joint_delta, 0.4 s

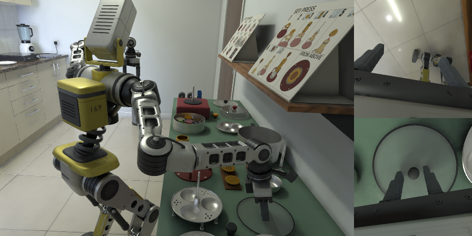R joints 110 135 -108 98 -112 76 -150, 116 -672 19, 12 -23 -97, -90 -44 -1, 40. L joints 123 58 -109 91 -73 99 -148, 452 330 235, 0 0 -100, 0 -100 0, 110. Torso joints 332. Base. Camera -513 -813 534, 73 58 -36, 63 -77 4

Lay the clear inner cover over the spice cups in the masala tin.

R500500499500500499500477
